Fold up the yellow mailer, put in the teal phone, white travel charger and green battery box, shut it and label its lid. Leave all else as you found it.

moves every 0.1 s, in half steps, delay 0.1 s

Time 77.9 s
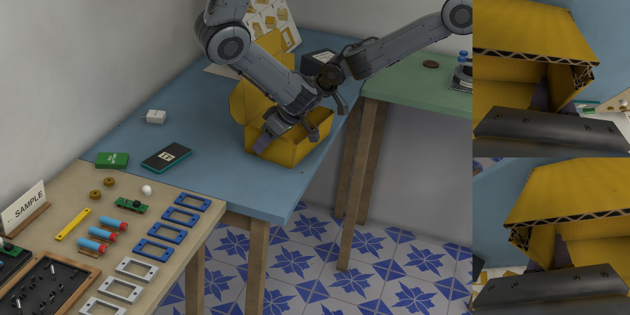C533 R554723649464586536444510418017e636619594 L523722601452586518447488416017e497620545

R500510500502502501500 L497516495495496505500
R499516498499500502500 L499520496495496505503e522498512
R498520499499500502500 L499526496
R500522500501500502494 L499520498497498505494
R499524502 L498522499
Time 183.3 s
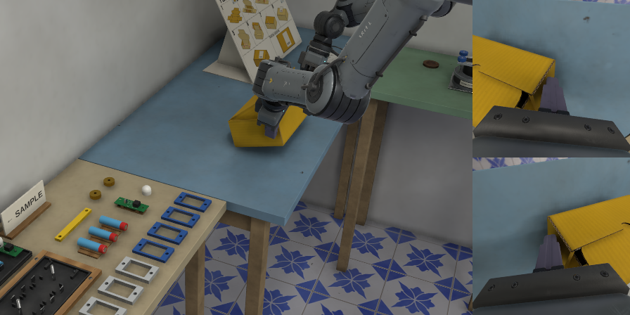C533 R556711655469591473468463413000e634622631 L531711600499592540456536418000e550627498

R509520490509498521500 L516520500511500520500
R507520489509498521500 L514518502511500520500
R507520489507498520500 L514518502512502518500
R503516488506498518500 L512516503510502515500
R500514492504498516500 L511512505507500512500
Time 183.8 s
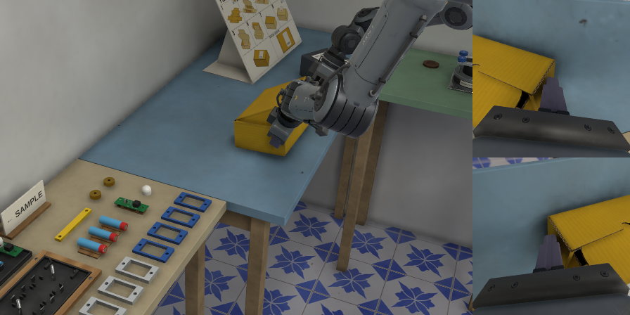C533 R559716654453586481474466410000e646627624 L534716598482586548449534421000e552629491

R500510494503498511500 L509508505506500510500
R502508494504498509500 L507506504507502506500
R503504503 L502502494
R507498514 L496494482502500501500
R509478521504502493500 L490460477e480494457
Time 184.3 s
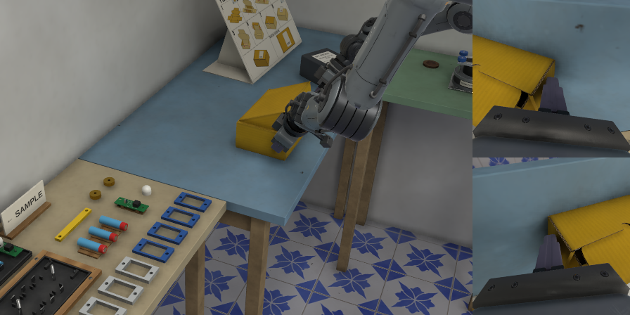C533 R560719654445582484478467408000e650628621 L535719597475582552446533422000e554630490

R509454521510508486500 L489422478e472490443
R504444518514510485500 L495404495499502502500e477490455
R501444519514508485500 L507404512e487494478
R496446522512508487500 L517410538502502501500e494498507
R489446524514510487500 L520422555e498500531
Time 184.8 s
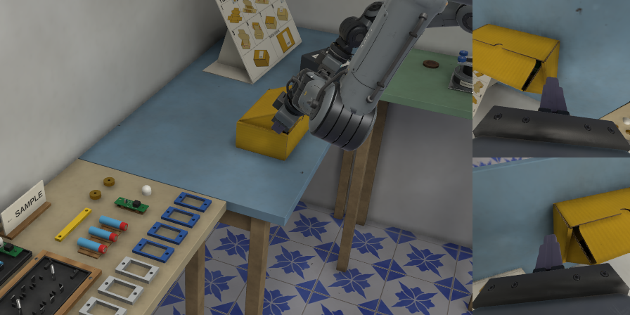C533 R562708659453588495469479407000e656628621 L534699595475581552446533423000e549628479

R487450524514510485500 L528442572
R484452523514508485500 L533460585499500502500
R482456522514508487500 L535482592501502502500
R482462520514510487500 L534496590
R489478511 L529510576
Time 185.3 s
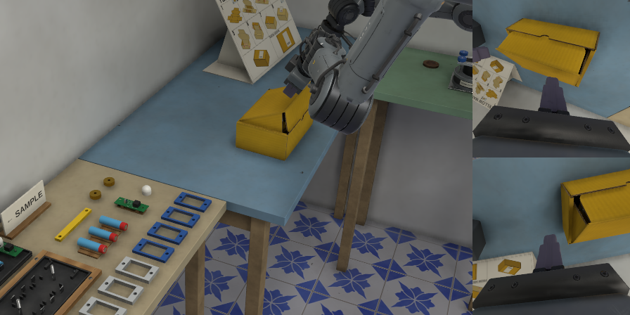C533 R559694665465593510460495409000e653627623 L542685615474581553444533424000e551628496

L523516560499500502500
L515512531
hold
hold
hold
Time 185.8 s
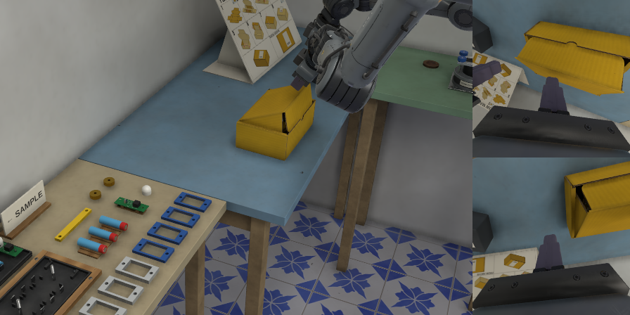C533 R557691667469594515457500410000e651627624 L547688628474580553444532424000e555626510

L498520499e495498503
L497542497e498498506
L497550495e506498508
L503550497
L503550497
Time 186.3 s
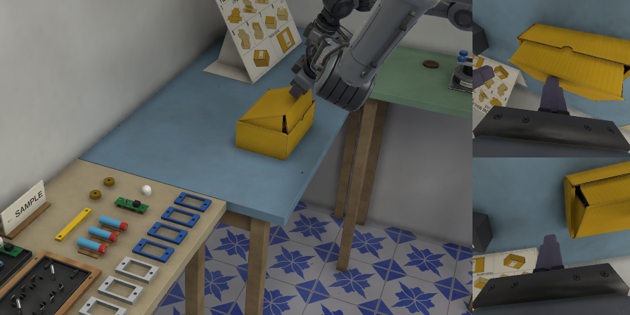C533 R557691667469594515457500410000e651627624 L546695627474580554444532424000e555626511

L503546497
L502536499
L501528498
L500518500
L498514499
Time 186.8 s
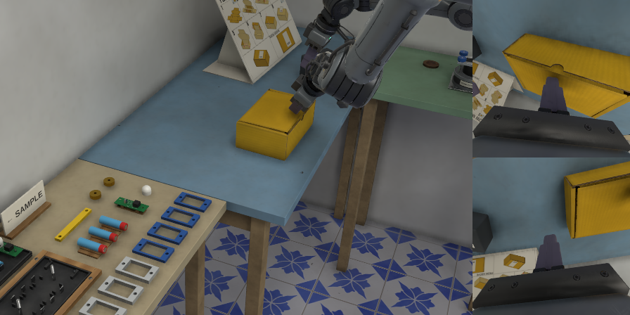C533 R557691667469594515457500410000e651627624 L547706627474580554444532424000e559626514

hold
hold
hold
L496474493
L490446483
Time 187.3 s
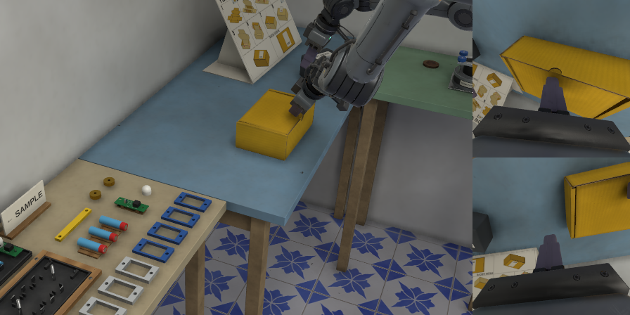C533 R557691667469594515457500410000e651627624 L547707627474580553444532424000e559626515

L486440467e467508444
L485450457
L487472470
L496492491
hold
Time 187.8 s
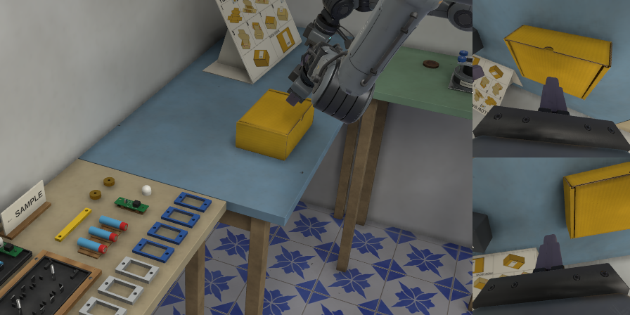C533 R557691667469594514457500410000e651627623 L544695619474580553444532424000e553628502

hold
B501500499
B505499490
B513498473
B521497456
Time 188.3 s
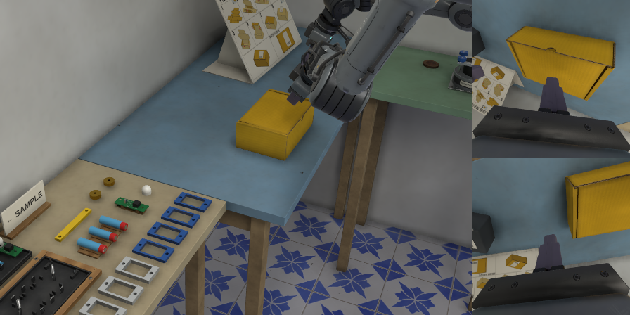C533 R559691669469594515455500411000e651627624 L545695621475580554442532425000e552628503

B527495445
B528495442
B525496446
R501500498 B520497458
B512498476
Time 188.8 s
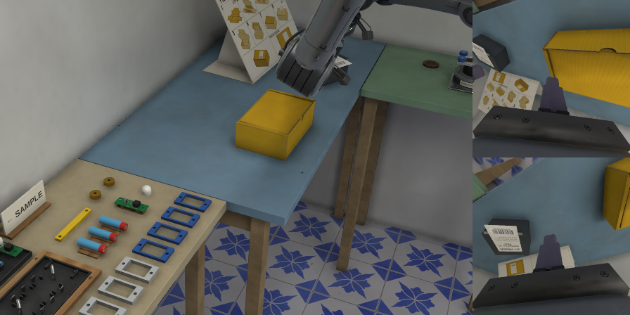C533 R578691689473594521438500421000e659627626 L554695645486580558428532438000e538628527

hold
hold
hold
hold
hold
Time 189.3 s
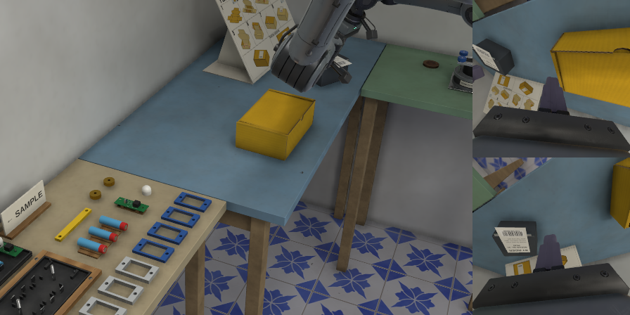C533 R580691691473594522436500423000e660627626 L556695648488580558427532440000e536628533

hold
R510510509504528516526
R522518518508554533500
R530524518508562541500
R527522522507562545500
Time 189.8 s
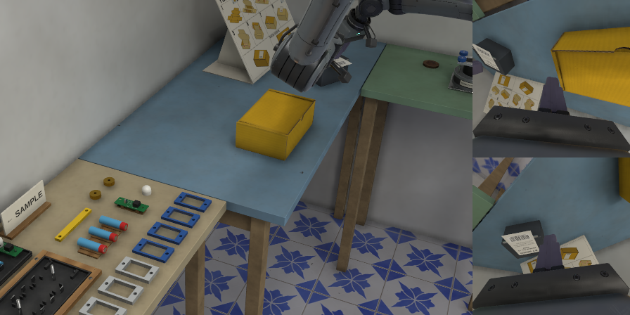C533 R583694693466588532419491442005e666628621 L556695648488580558427532440000e536628533

R525520523506558547500
R525522521503556551500
R527522522502554554500
R527522522501550558500
R527522522499546560500
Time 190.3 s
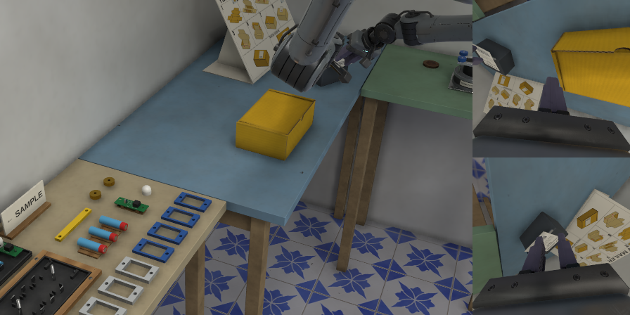C533 R590700700452567557414450487026e669631603 L556695648488580558427532440000e536628533

R525522521496544563500
R523520521493538564500
R522520518493534566500
R522516518494530569500
R517514513493524564500
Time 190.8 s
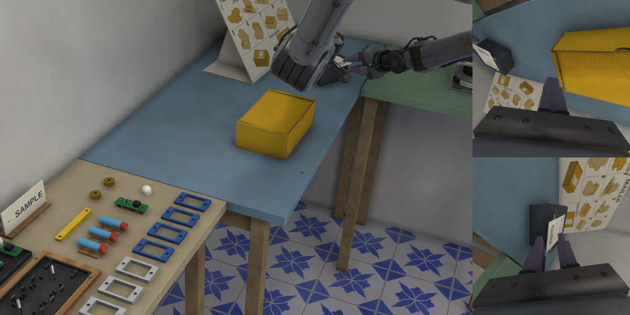C533 R597705705444538574460410516026e659634596 L556695648488580558427532440000e536628533

R510506509495514540500
hold
hold
hold
R489506520
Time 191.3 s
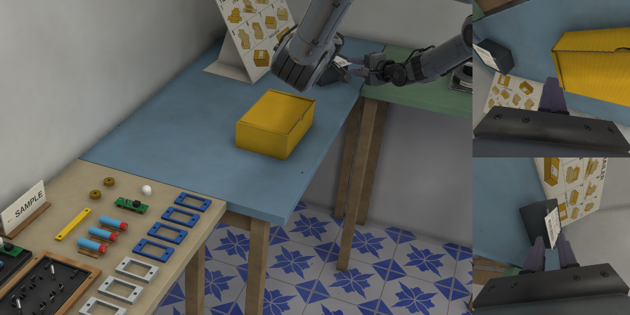C533 R599707707443526578485403521026e654634600 L556695648488580558427532440000e536628533

R476510537
R469508546
R472510534
R485508519
hold
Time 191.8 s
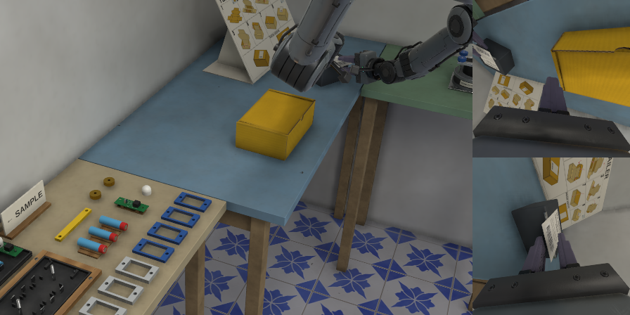C533 R593709715443526578485403521026e649633611 L556695648488580558427532440000e536628533

hold
R501502498
hold
R500500500500500500474
R500500500
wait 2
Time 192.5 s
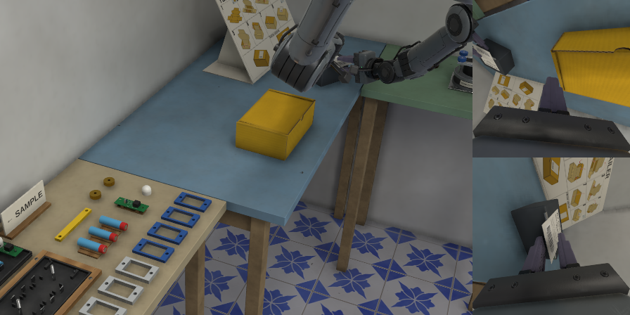C533 R593709716443526578484403521026e648632613 L556695648488580558427532440000e536628533

hold
hold
hold
hold
R503490495 L500486500
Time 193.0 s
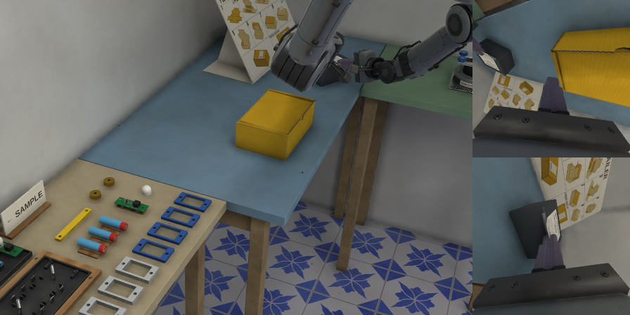C533 R593708716443525578485403520000e648632612 L556695648488580558427532440000e536628533

R507468488 L498470499
R516442477 L497464497497504503500
R516426469500498500500 L493464496494510509500
R490446446500492500500 L482458497487518517500
R458478418499486498500e517498436 L472456495483524524500
